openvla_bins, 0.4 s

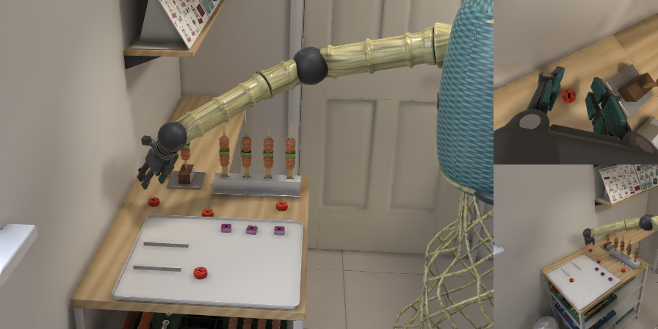R -302 41 2137, -37 53 77, 78 -27 56, 50. Base. Camera 1049, 0 -90 -43

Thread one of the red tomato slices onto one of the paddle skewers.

126 131 128 130 128 129 114 128 128 128
